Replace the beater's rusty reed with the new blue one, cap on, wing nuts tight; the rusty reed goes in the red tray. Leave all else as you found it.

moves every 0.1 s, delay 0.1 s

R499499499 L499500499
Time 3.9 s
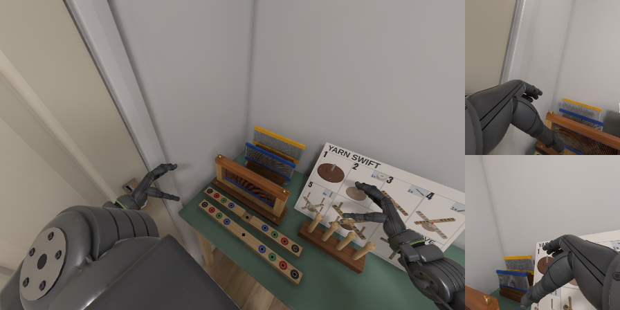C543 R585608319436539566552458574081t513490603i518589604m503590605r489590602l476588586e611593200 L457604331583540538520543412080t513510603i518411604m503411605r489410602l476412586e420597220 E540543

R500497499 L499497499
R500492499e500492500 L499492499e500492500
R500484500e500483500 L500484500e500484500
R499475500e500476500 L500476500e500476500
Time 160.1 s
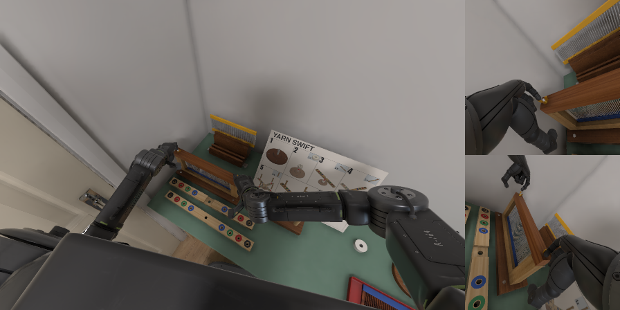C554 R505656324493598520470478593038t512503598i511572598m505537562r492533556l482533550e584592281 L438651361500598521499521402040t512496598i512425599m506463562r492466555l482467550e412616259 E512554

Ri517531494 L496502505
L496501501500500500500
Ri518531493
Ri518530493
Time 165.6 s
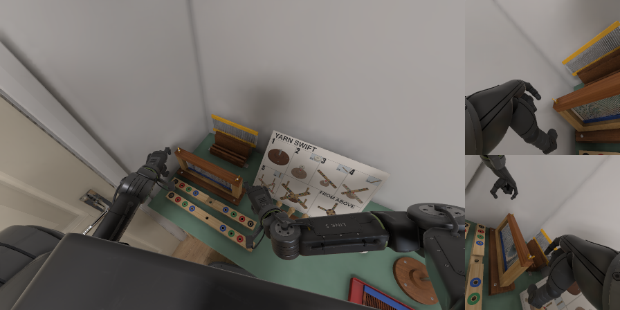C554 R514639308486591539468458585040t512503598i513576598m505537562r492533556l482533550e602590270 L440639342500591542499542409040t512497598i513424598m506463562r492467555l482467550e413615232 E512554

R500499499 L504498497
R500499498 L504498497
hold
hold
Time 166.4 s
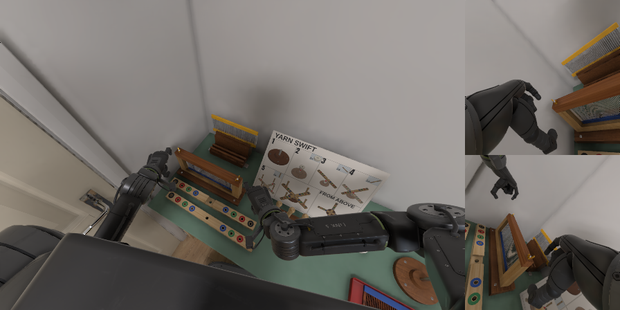C554 R514639307486591539468458585040t512503598i513576598m505537562r492533556l482533550e602590270 L441639341501591542499542409040t512497598i513424598m506463562r492467555l482467550e414616231 E512554

hold
hold
hold
hold
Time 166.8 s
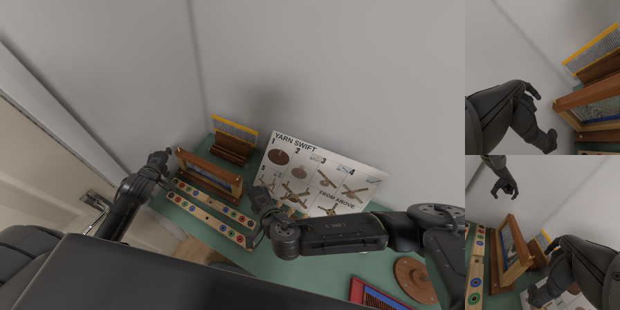C554 R514639307486591539468458585040t512503598i513576598m505537562r492533556l482533550e602590270 L441639341501591542499542409040t512497598i513424598m506463562r492467555l482467550e414616231 E512554

done
